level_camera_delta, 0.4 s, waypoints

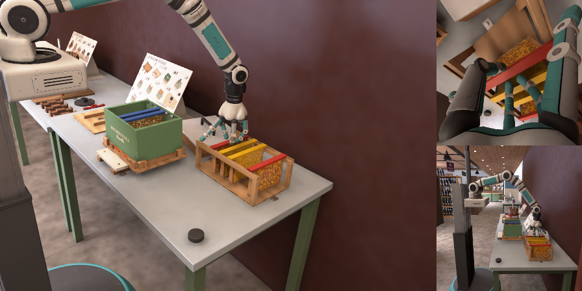R 82 579 1189, 0 100 0, 65 0 -76, 30, tips 0 -23 147, 106 -34 135, 14 19 147, -14 19 147, -111 -36 131. Base. Camera 718, 3 46 89, 100 -6 0

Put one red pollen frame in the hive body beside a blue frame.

R500510500500500500500t500500500i504499496m500499500r501500500l497499497 B500500500
